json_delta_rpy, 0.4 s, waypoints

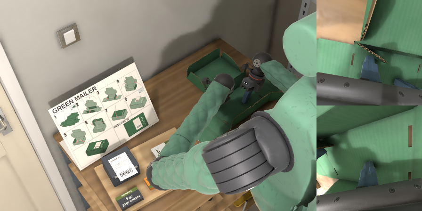R 663 -294 15, -7 40 -91, 14 -90 -41, 0. L 701 -171 35, 30 -13 -95, 14 -97 17, 0. Base. Camera -336 614 1515, 60 -28 -75, -49 -87 -7

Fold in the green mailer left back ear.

{"right": {"position": {"x": -0.8, "y": 1.8, "z": -10.7}, "rotation": {"roll": -0.2, "pitch": -0.1, "yaw": 0.0}}, "left": {"position": {"x": 13.3, "y": -5.2, "z": -1.0}, "rotation": {"roll": -0.2, "pitch": 0.0, "yaw": -0.1}}, "base": {"forward": 0.0, "left": -0.1, "turn_left": 0.0}}
